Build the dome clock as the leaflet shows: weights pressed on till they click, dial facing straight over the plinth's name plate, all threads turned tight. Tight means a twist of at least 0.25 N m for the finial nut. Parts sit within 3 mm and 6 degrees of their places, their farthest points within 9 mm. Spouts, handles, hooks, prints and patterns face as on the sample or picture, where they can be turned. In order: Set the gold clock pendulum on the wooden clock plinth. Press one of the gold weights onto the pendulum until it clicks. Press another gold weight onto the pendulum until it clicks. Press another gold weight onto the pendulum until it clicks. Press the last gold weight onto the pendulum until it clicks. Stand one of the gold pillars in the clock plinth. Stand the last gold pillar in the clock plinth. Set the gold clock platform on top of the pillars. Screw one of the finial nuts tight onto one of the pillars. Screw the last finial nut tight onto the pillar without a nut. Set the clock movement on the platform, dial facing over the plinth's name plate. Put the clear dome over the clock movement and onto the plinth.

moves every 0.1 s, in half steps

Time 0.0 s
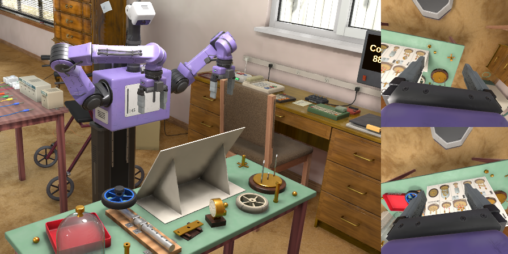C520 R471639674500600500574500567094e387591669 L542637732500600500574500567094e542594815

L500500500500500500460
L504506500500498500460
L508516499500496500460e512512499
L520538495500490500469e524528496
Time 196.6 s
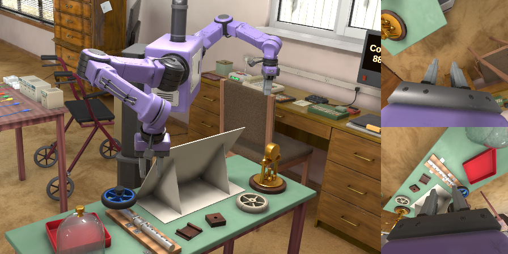C520 R478645547496597524402500482036e430580599 L595639757501600501494499600032e544574823

R385498414504480502500e521472483
R385498414504480502500e526478478
R384500414504480502500e532486468
R384498414504480502500
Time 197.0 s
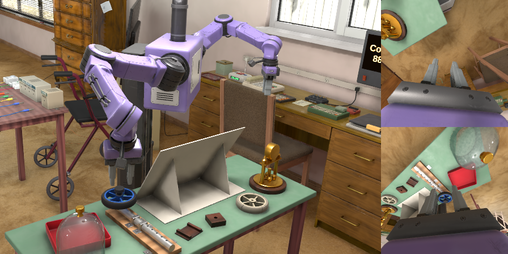C520 R459645532492596526404500471036e434576596 L595639757501600501494499600032e544573823

R386498412504480502500
R391504417502480504500
R401518425502482504500
R424528443502484504500
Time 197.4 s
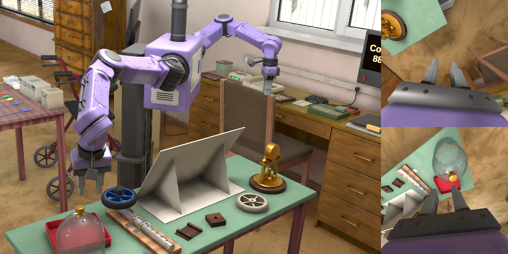C520 R441646519489595528408501461036e442578587 L595639757501600501494499600032e544573823

R454536465502488504500
R481532485
hold
hold
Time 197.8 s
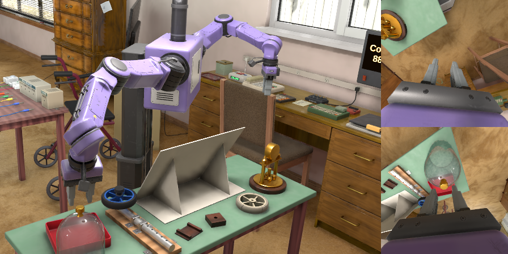C520 R437651516486595528410500457036e446583583 L595639757501600501494499600032e544573823

R500502500
hold
hold
R500508502
R500518504500498498500
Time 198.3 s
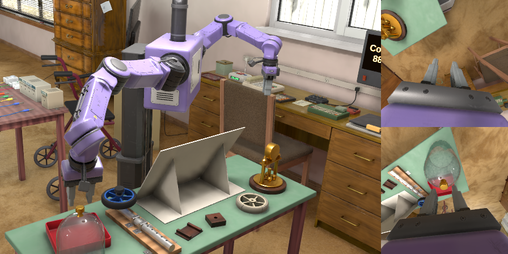C520 R437651516486595528410499457036e446583583 L595639757501600501494499600032e544573823

R498534504
R498546504
R500546502
R500536500
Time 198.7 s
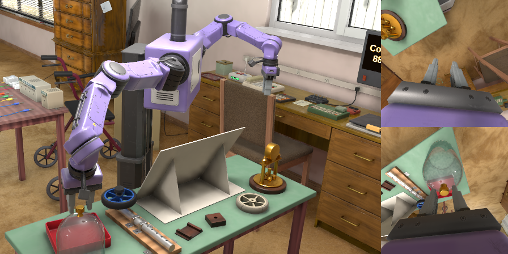C520 R437658516487595528410500456036e446586583 L595639757501600501494499600032e545573823

R500520500
hold
R500502502
hold
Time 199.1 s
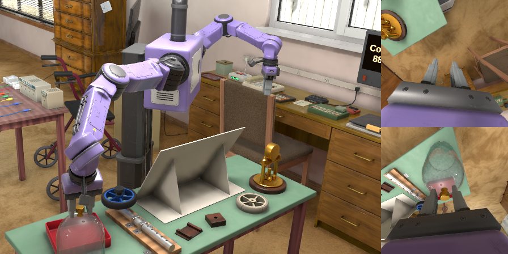C520 R437661516487595528410500456036e446587583 L595639757501600501494499600032e545573823

hold
R500500500500500500464
hold
hold
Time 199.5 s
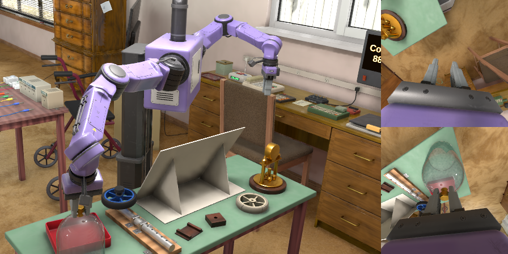C520 R437661516487595528410500456022e446587583 L595639757501600501494499600032e545573823

hold
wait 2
R500486500
R502472502
R519454511
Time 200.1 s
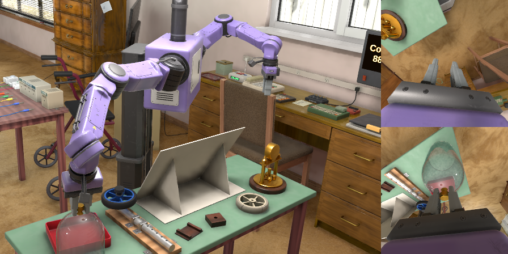C520 R437658516487595528410500456022e446586583 L595639757501600501494499600032e545573823

R544444525
R570446539
R587458550
R597468555
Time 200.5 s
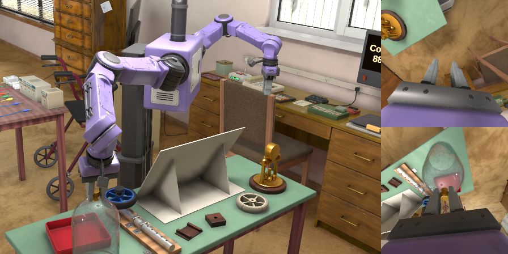C520 R448650523486595527410499456022e441580588 L595639757501600501494499600032e545573823

R601474555
R601474555e489478517
R601474555e495480512
R600474557
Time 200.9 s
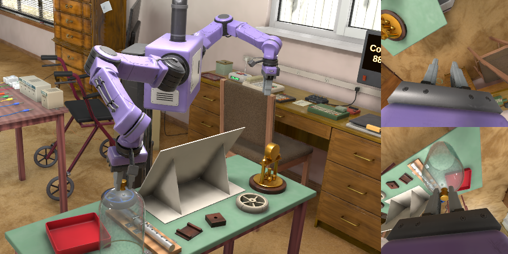C520 R465646532486595527410500456022e438576591 L595639757501600501494499600032e545573823

R600474557
R600474557
R601474555
R601476555
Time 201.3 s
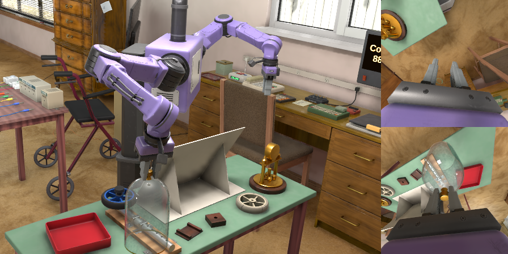C520 R482642541486595527410500456022e438575592 L595639757501600501494499600032e544573823

R601476555
R601474555
R599474555
R599474555e530506474
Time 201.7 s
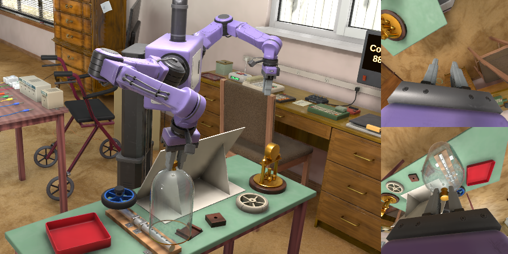C520 R499638550486595527410500456022e441576589 L595639757501600501494499600032e544573823

R599474555
R599474555
R599474555
R598474557
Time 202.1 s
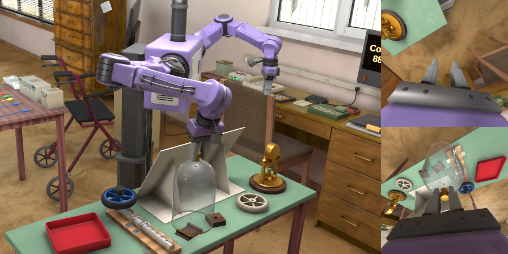C520 R516634560486595527410500456022e448578583 L595639757501600501494499600032e545573823

R598474559
R594474560
R592474564
R587474572
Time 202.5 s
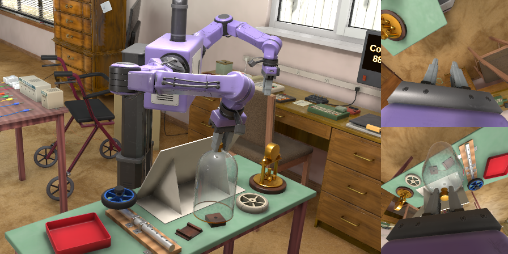C520 R532630570486595527410500456022e457583577 L595639757501600501494499600032e544573823

R583474578
R577474583
R570474587
R564474592
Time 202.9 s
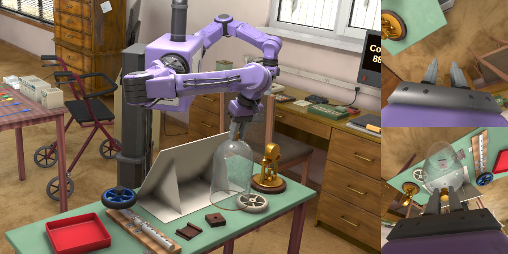C520 R545626584486595527410500456022e469588573 L595639757501600501494499600032e544573823

R558472596
R553474600
R551474600
R551474602
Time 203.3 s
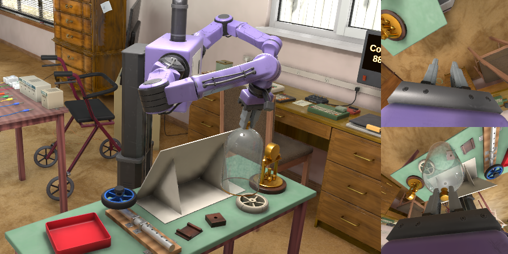C520 R554621601486595527410500456022e481593571 L595639757501600501494499600032e545573823

R551474602e586512500 Le500502500
R551474602
R549474602
R549474602
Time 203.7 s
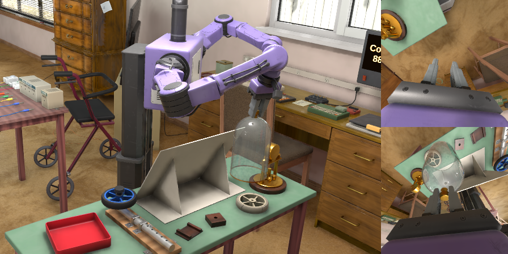C520 R563617618486595527410500456022e497594571 L595639757501600501494499600032e544573823

R551474602
R551474600
R551474600
R551474602e597504545
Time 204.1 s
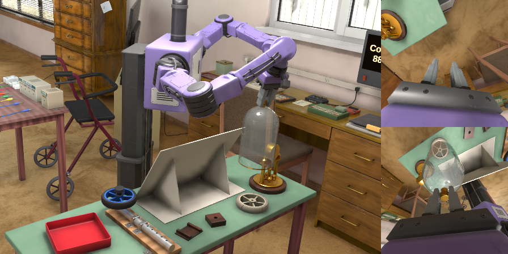C520 R572613635486595527410500456022e514595576 L595639757501600501494499600032e544573823

R551474602e597506553
R551474602e596500559
R549474602
R549476600
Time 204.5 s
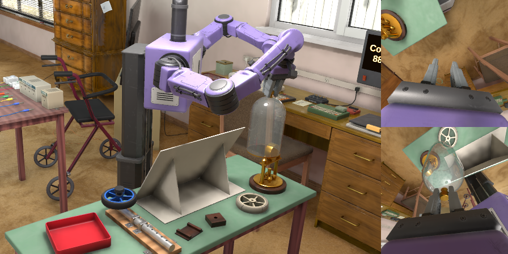C520 R580609652486595527410500456022e530594586 L595639757501600501494499600032e545573823

R549476600
R551476600
R551476600500502498500
R550488596
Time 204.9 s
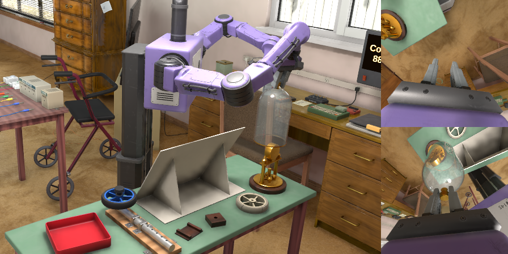C520 R589605669486595527410500456022e543591599 L595639757501600501494499600032e545573823

R544502585
R530520556
R516528527
R506524506
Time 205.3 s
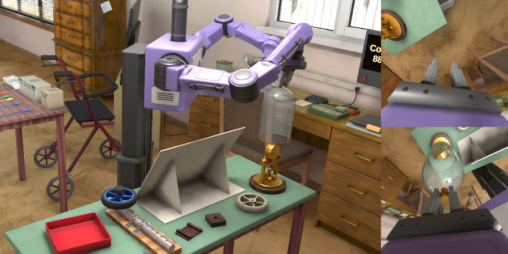C520 R594608679487595527410500457022e549591608 L595639757501600501494499600032e544573823

hold
hold
hold
hold
